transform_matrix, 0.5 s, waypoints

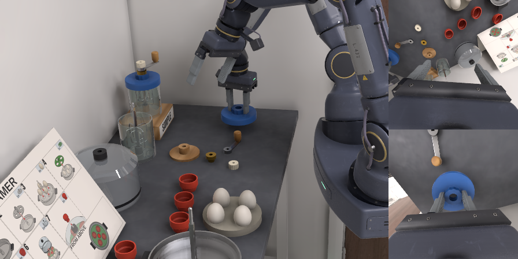R 345 -404 73, 0 0 -100, 85 -53 0, 42. L 443 -100 310, 43 0 -90, 65 69 31, 110. Base. Camera 479 1388 951, 0 -89 -47, -100 3 -7
right matrix: 0.526 0.851 0.003 0.345 0.851 -0.526 0.002 -0.404 0.004 0.002 -1.000 0.073; gripper: 0.042
left matrix: -0.620 0.655 0.433 0.443 0.725 0.689 -0.005 -0.100 -0.301 0.311 -0.902 0.310; gripper: 0.110
base: 0.000 0.000 0.000

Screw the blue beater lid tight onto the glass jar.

right matrix: 0.355 0.935 0.000 0.436 0.935 -0.355 0.004 -0.369 0.003 -0.002 -1.000 0.142; gripper: 0.032
left matrix: -0.254 0.729 0.635 0.481 0.961 0.265 0.079 -0.138 -0.111 0.631 -0.768 0.244
